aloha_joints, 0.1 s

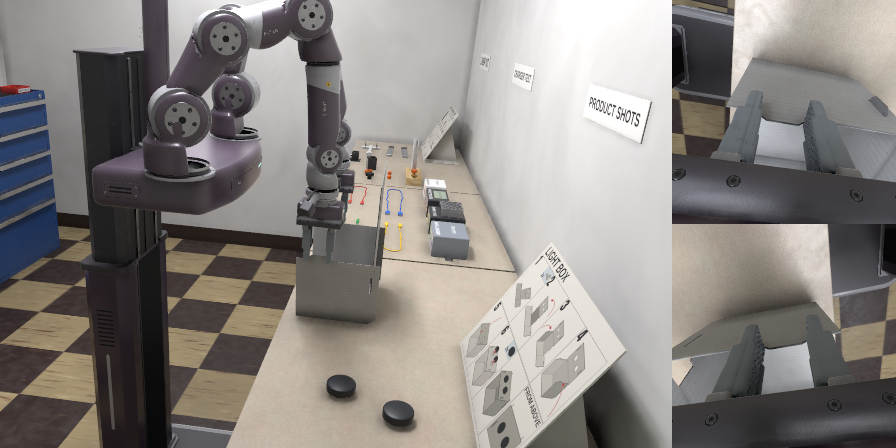R joints -27 29 31 115 2 5 -64, 317 -58 177, -1 0 -100, -100 2 1, 39. L joints 4 -1 72 95 0 13 -94, 320 210 180, 1 0 -100, 100 1 1, 39. Torso joints 836. Base. Camera 454 -1194 651, -9 94 -33, 99 11 7
[0.078, -0.026, 1.258, 1.663, -0.004, 0.233, -1.636, 0.41, -0.467, 0.499, 0.548, 2.011, 0.031, 0.088, -1.115, 0.42, 0.836, 0.000, 0.000, 0.000]

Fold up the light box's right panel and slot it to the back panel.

[0.080, -0.026, 1.258, 1.663, 0.006, 0.234, -1.648, 0.37, -0.491, 0.502, 0.544, 2.003, 0.027, 0.089, -1.088, 0.39, 0.836, 0.000, 0.000, 0.000]
